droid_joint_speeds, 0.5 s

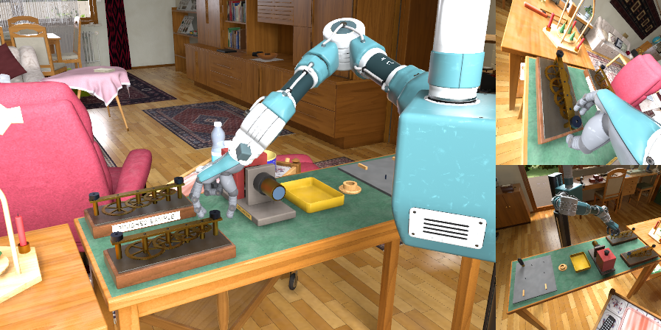R joints 116 37 -125 121 57 -53 85, 506 -43 92, -1 1 -100, 97 24 -1, 47, tips 15 16 125, 24 78 126, 6 78 126, -10 40 66, -21 39 59. Torso joints 597. Base. Camera 7 810 553, 41 -85 -34, -90 -44 -1

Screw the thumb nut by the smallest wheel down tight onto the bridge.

[0.00, 0.00, 0.00, -0.02, 0.01, 0.02, -0.02, 0.63, 0.000, 0.012, 0.000, -0.002, -0.012, 0.000, 0.000, -0.012, 0.000, 0.000, 0.000, 0.000, 0.000, 0.000, 0.000, 0.000, 0.000, 0.000, 0.000]
